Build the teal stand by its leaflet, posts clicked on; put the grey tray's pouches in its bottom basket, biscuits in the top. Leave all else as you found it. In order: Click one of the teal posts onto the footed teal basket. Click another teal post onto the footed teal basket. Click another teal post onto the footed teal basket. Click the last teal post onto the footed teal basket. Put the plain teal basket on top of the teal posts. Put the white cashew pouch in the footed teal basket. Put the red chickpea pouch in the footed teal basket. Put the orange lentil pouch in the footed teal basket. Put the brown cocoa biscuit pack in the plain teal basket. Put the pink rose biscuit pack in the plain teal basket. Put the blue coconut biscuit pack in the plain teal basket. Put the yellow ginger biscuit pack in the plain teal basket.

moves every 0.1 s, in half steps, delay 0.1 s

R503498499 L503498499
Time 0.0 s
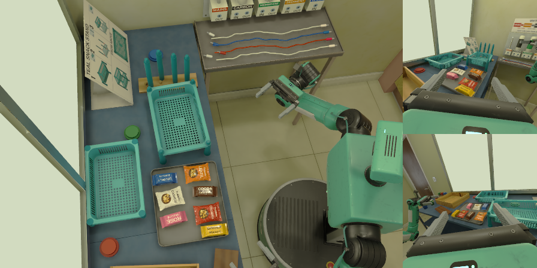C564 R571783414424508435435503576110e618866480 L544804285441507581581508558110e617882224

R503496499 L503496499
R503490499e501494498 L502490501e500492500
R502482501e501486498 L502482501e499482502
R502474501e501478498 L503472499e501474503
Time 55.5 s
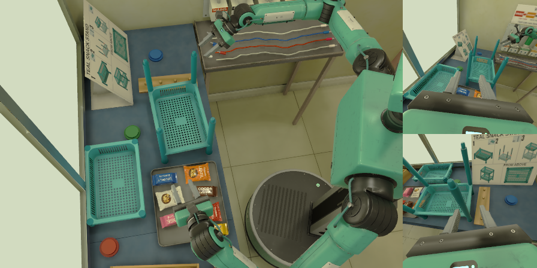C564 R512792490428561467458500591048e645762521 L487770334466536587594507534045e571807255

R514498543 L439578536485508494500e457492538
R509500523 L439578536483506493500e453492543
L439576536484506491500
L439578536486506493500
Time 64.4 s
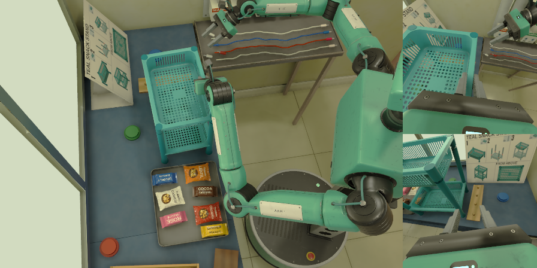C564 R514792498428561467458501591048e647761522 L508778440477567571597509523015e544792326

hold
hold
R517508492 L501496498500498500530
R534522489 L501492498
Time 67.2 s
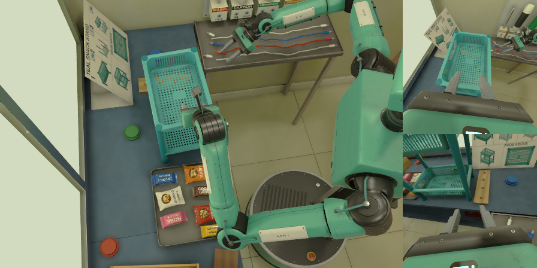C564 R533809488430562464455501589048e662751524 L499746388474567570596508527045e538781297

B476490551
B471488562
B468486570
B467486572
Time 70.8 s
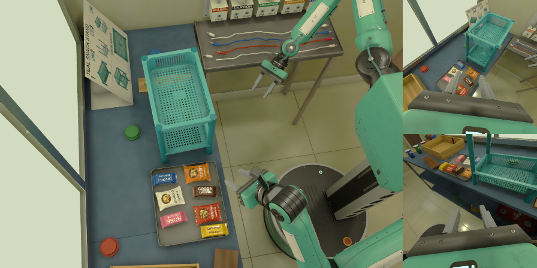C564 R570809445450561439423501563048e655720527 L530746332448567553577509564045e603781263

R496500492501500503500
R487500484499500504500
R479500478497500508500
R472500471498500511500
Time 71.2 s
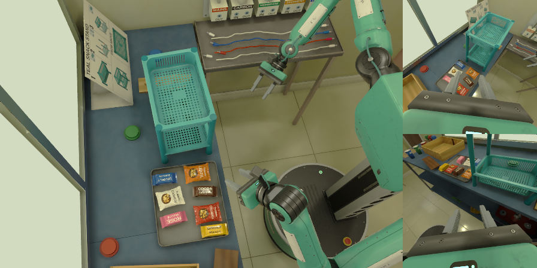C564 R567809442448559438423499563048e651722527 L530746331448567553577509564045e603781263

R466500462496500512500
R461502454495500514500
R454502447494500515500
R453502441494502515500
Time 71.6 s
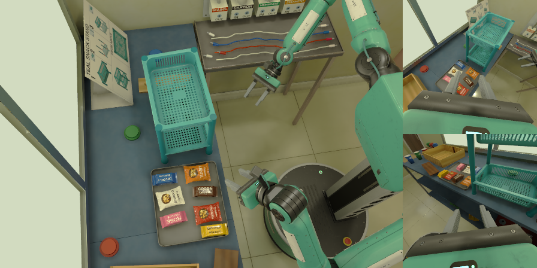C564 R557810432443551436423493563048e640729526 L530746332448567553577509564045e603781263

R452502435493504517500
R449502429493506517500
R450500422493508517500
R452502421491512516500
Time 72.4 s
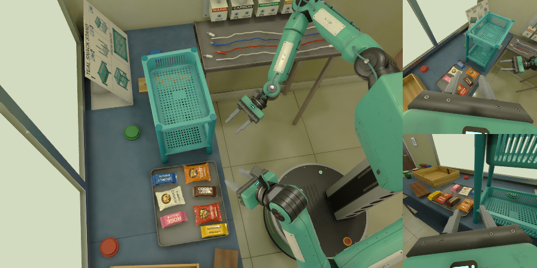C564 R537813402425531441435486575048e613764514 L530746331448567553577509564045e603781263

R476512425493522503500e460606434
R481514429494522498500e465602427
R486516429495522497500e473600423
R492520434497522493500e481596419
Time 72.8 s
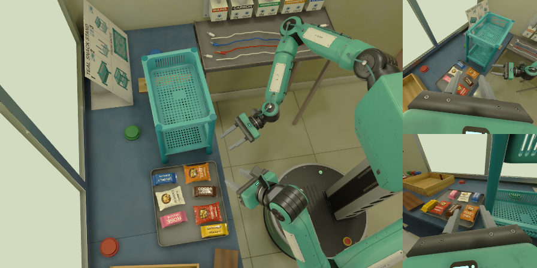C564 R532816387417529452447489584048e606785500 L530746332448567553577509564045e603781263

R499522438498522489500e489590417
R505524443497520486500e495584419
R511524449500520486500e501576418
R516526453501518484500e507570420
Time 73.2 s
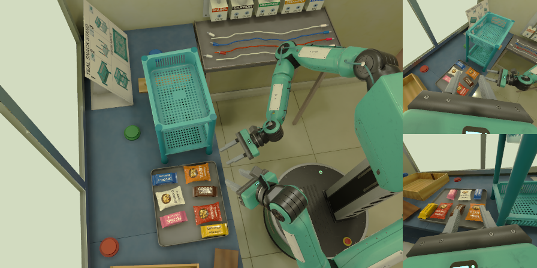C564 R532821375414537465460494592048e605803483 L530746331448567553577509564045e603781263

R518524456501516481500e509560424
R520524460501512481500e512554430
R521520466502510482500e513544436
R523520470501508484500e512538443
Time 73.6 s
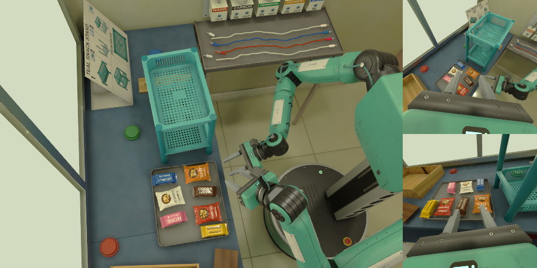C564 R536827366417548473469498595048e608814469 L530746331448567553577509564045e603781263

R521514473502508487500e512530450
R519512479502506487500e511524459
R515508486501504491500e507516468
R511506491502502494500e504510481
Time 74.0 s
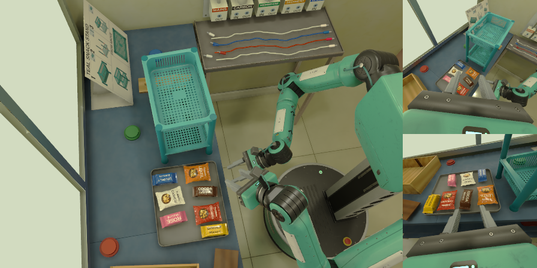C564 R539830361420556478473500596048e611819460 L530746331448567554577509564045e603781263

R506502495e501506488
hold
hold
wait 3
R502498501
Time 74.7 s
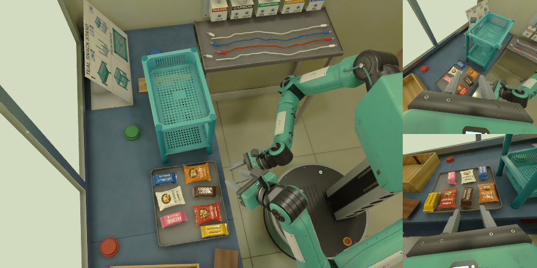C564 R540830361421557478473500596048e611820459 L530746331448567553577509564045e603781263

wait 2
R482498495498500499532
R459498489
R432498480
R413500474
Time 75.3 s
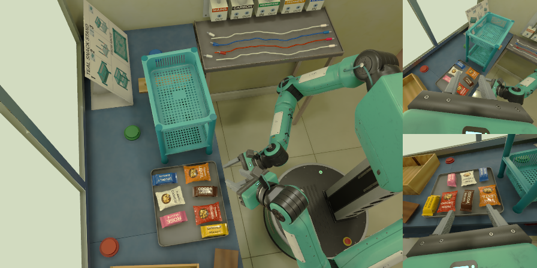C564 R529830358421558478473500596080e606819456 L530746331448567553577509564045e603781263

R398498471
R397496470
R395496469e448476445
R397498470e452474443
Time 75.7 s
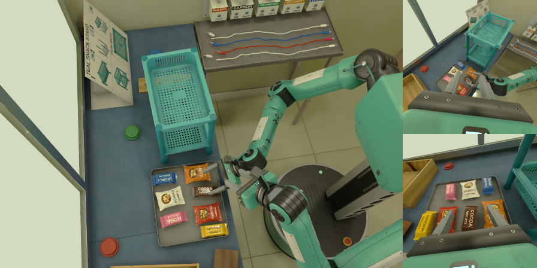C564 R509830352421558478473500596080e595814446 L530746331448567553577509564045e603781263

R401498471e452470443
R409496474e454468447
R429496480e465472456
R451496486
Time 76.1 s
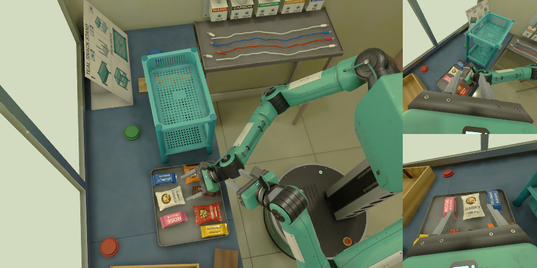C564 R490830347421558478473500596080e586808436 L530746331448567553577509564045e603781263

R477498494
R496498499
hold
hold
hold
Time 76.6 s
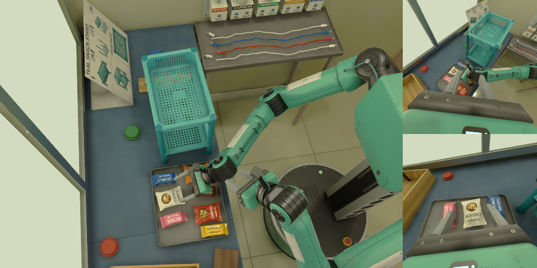C564 R487830346421558478473500596080e585806434 L530746331448567553577509564045e603781263

R488512496
R474528492500498500500
R457546488500496500500
R450556488
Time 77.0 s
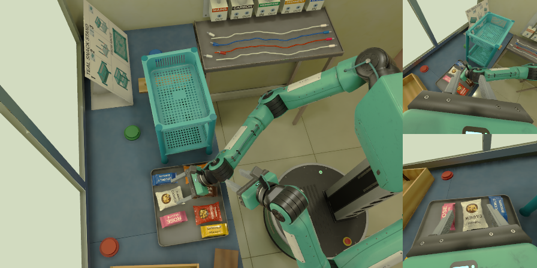C564 R482836345422558477472500596080e583805430 L530746331448567553577509564045e603781263

R461562490500498500500
R477558494
R489550498
R497538501
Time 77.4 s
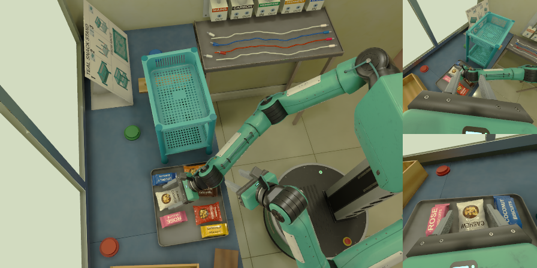C564 R475848343422558476471500596080e582804423 L530746331448567553577509564045e603781263

R502522501
hold
hold
R502496501500498500460
R502496501500498500460
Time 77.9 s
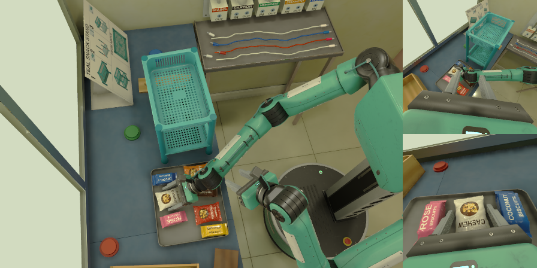C564 R475852343422558476470500596080e583804422 L530746331448567554577509564045e603781263

R502496501499500502460
R502498501499500502490
R502498501500500500497
hold
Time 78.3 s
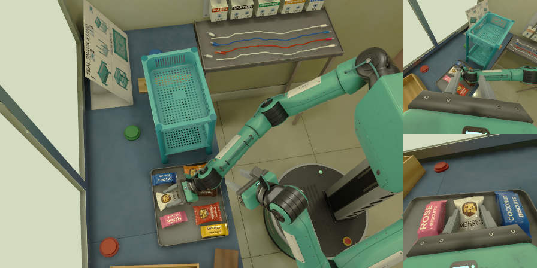C564 R475851343422557475470500595049e583804422 L530746331448567554577509564045e603781263

hold
hold
hold
hold
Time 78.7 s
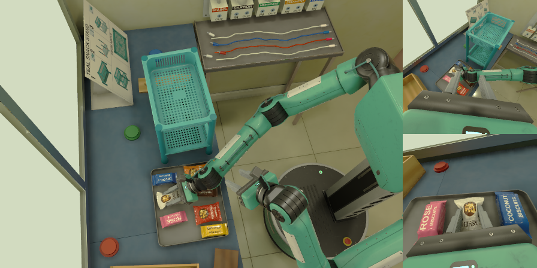C564 R475851343422557475470500595037e583804422 L530746331448567554577509564045e603781263

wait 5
R503478499
R506456502
R520432506499502502500
R538424512496504502500e508510537
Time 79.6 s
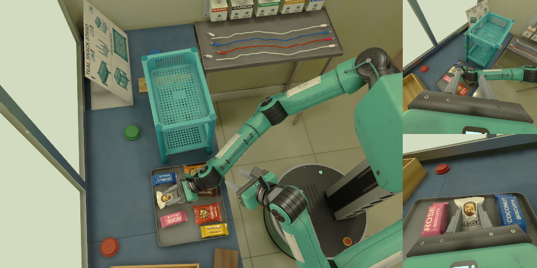C564 R476844343422557476471500596037e582804426 L530746331448567554577508564045e603781263

R566434521492504502500e526528550
R587456528489506502500
R601474533489508502500
R604480533488508504500
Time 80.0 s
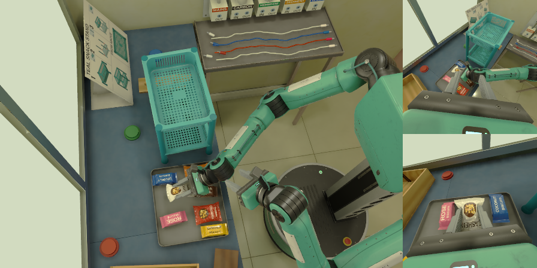C564 R490834348420555475474506596037e590811438 L530746331448567554577509564045e603781263

R604484533488508504500
R605486534488508504500e568540546
R607484532489508502500e569536540
R607484532489508502500e570532539
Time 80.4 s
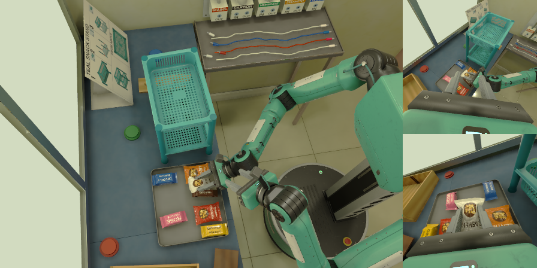C564 R512831354418551475479514597037e604820449 L530746331448567554577509564045e603781263

R604484533488508504500
R603486534488508504500
R603484537488508504500
R596482547488510504500
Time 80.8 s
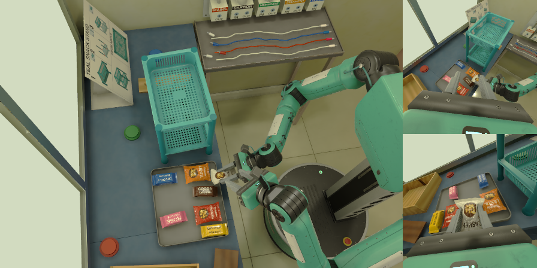C564 R533827361416547475484522596037e620824458 L530746331448567554577509564045e603781263

R577480565486510503500
R553480585483510503500
R518480600485510504500e550474586
R491482605488510504500e535464587
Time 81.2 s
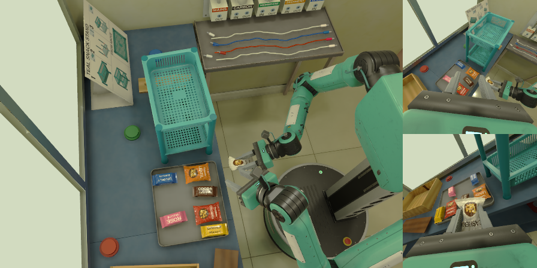C564 R548823376413543476490532594037e633822473 L530746331448567554577509564045e603781263

R475482607488508504500e522452588
R469482605488508504500e520444587
R469482605489508502500e519440581
R470482603489508502500
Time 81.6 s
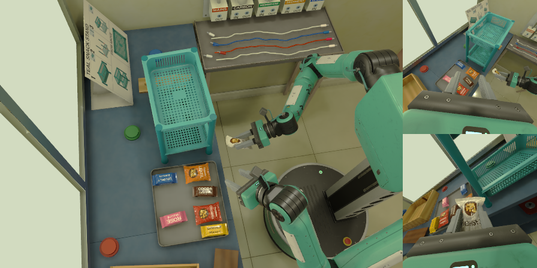C564 R542820398411539478495540591037e638811492 L530746331448567554577509564045e603781263

R471482602488508504500
R469482605488508504500
R469482605489508502500
R470482603489508502500
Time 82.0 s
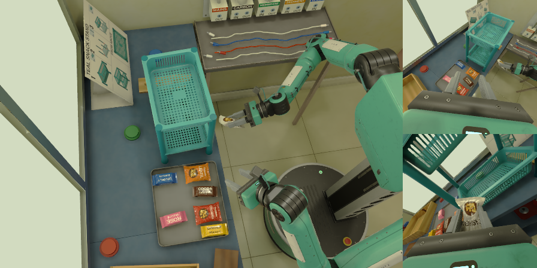C564 R535817420409536479499548588037e643796507 L530746332448567553577509564045e603781263

R472482597491508503500
R475484589491508503500e524458531
R481488567493506503500
R487490547494504501500
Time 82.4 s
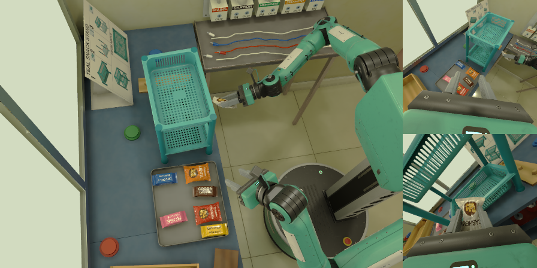C564 R529814440408533481503555584037e648786514 L530746332448567553577509564045e603781263

R494492523
R500496507
hold
hold
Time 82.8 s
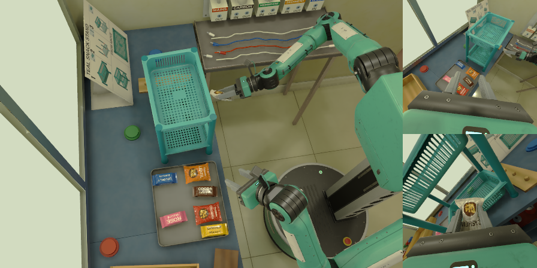C564 R528813445407533482503556583037e648784516 L530746331448567553577509564045e603781263

hold
hold
hold
R505498496
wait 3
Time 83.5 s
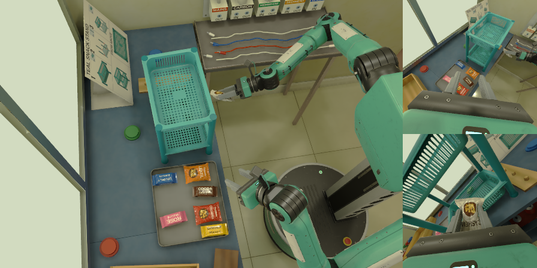C564 R528813444407533482503556583037e649784515 L530746332448567553577509564045e603781263

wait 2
R483496493498502503500
R459498486497504505500
R432500482497506505500
R416504481497506505500
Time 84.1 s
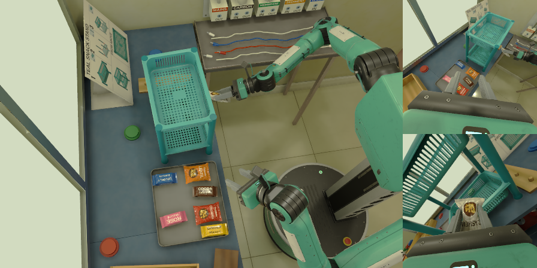C564 R520814442406530484504558582037e643790511 L530746332448567553577509564045e603781263

R408506483494504505500
R405508486494504505500
R403510489491506503500
R406512491489506502500e435544436
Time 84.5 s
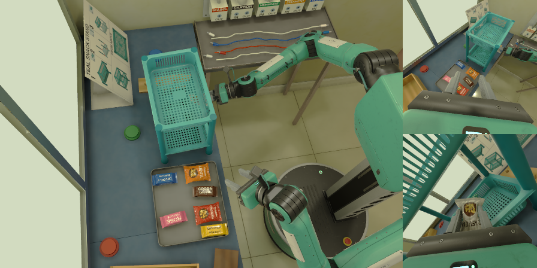C564 R499816440404526486505562579037e629800500 L530746332448567553577509564045e603781263

R407516494487506501500e436538434
R405522497488508499500e432524436
R407528504496506495500e424502448
R414534509504504491500e422486461
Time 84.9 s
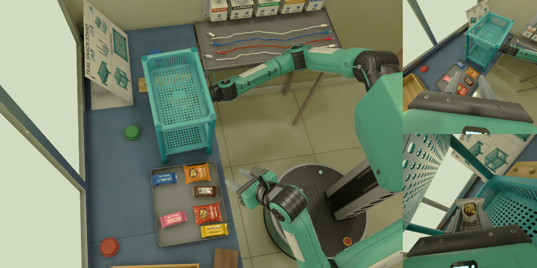C564 R479821439404526489509567574037e615805488 L530746331448567553577509564045e603781263

R434538515516500487500
R455538515525496485500
R476534517530494484500
R490530515532492485500
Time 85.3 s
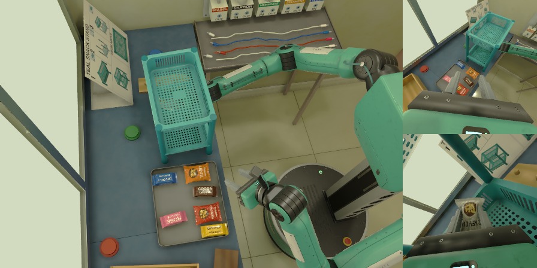C564 R467830443408538492514551585037e602797486 L530746332448567553577509564045e603781263

R498526513530490484500
R501526513530488484500
R505524511530486484500
R509524508529486483500
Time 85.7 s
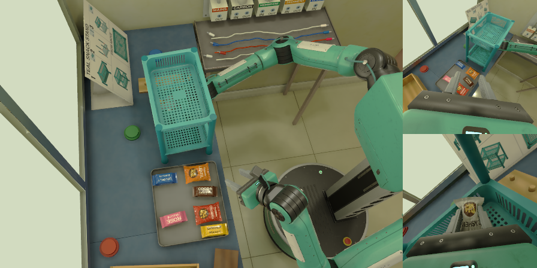C564 R467835445413548494511532594037e597789489 L530746332448567553577509564045e603781263

R513522506527486482500
R518522505526486484500
R519522504526484484500
R516522501523484484500
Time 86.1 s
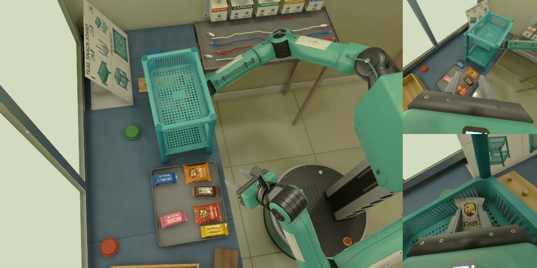C564 R470841447420559495503512599037e593782492 L530746332448567553577509564045e603781263

R512516501518488488500
R510512500513492492537
R506504499506494495500
R504498498
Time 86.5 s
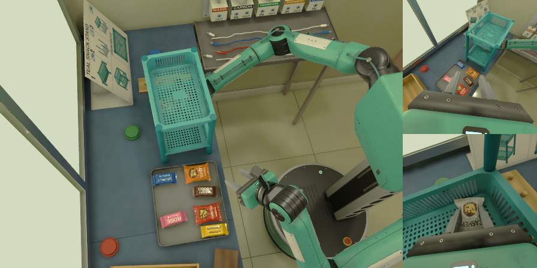C564 R471844447424565496497502600063e591779492 L530746332448567553577509564045e603781263

R504496498500500500500
hold
hold
hold
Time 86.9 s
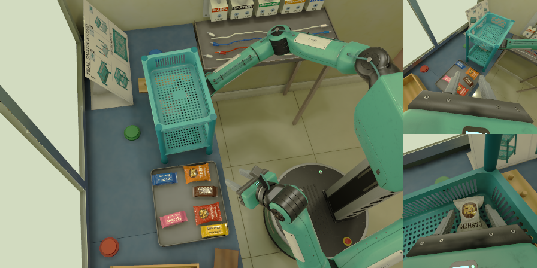C564 R471844447424565496497502600074e591779492 L530746332448567553577509564045e603781263

hold
hold
hold
hold
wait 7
